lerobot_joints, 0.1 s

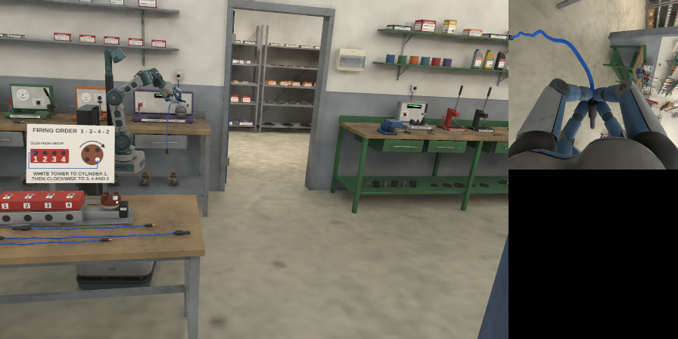R joints 80 -84 -15 81 -62 54 74, 401 63 502, 55 57 -62, 81 -20 55, 13, tips 0 -14 153, 11 0 152, 0 18 154, -22 0 156. Torso joints 573. Base. Camera 629 -2595 870, 12 95 -30, 99 -10 7
{"j1.pos": 79.9, "j2.pos": -84.2, "j3.pos": -15.4, "j4.pos": 80.7, "j5.pos": -62.1, "j6.pos": 53.7, "j7.pos": 74.0, "grip.pos": 8, "thumb_x.pos": 0.0, "thumb_y.pos": -13.8, "thumb_z.pos": 152.6, "index_x.pos": 11.5, "index_y.pos": 0.0, "index_z.pos": 152.4, "middle_x.pos": 0.0, "middle_y.pos": 17.8, "middle_z.pos": 154.4, "ring_x.pos": -21.8, "ring_y.pos": 0.0, "ring_z.pos": 155.7, "t1.pos": 573.0, "forward.pos": 0.0, "left.pos": 0.0, "turn_left.pos": 0.0}

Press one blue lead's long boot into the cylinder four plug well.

{"j1.pos": 80.0, "j2.pos": -84.2, "j3.pos": -15.4, "j4.pos": 80.6, "j5.pos": -62.2, "j6.pos": 53.7, "j7.pos": 74.2, "grip.pos": 0, "thumb_x.pos": 0.0, "thumb_y.pos": 4.0, "thumb_z.pos": 141.6, "index_x.pos": -16.1, "index_y.pos": 0.0, "index_z.pos": 131.4, "middle_x.pos": 0.0, "middle_y.pos": -15.1, "middle_z.pos": 130.5, "ring_x.pos": 14.4, "ring_y.pos": 0.0, "ring_z.pos": 130.9, "t1.pos": 573.1, "forward.pos": 8.9, "left.pos": 0.0, "turn_left.pos": 0.1}
